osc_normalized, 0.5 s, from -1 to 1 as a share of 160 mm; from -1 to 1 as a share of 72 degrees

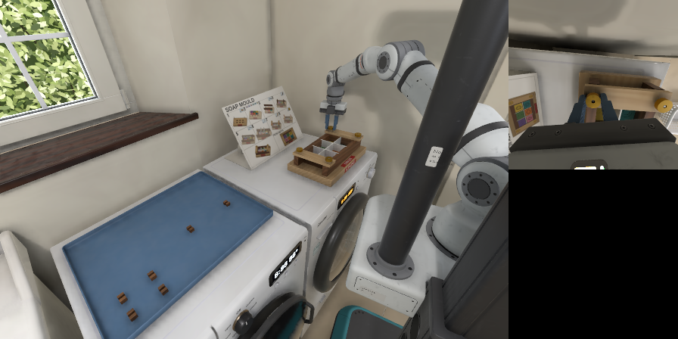R 609 460 959, -1 0 -100, -3 -100 0, 26. Base. Camera -476 214 1424, 70 46 -54, 51 -86 -7

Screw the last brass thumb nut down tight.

[-0.002, 0.001, 0.004, -0.005, -0.010, -0.753, 0.99, 0.000, 0.000, 0.000]
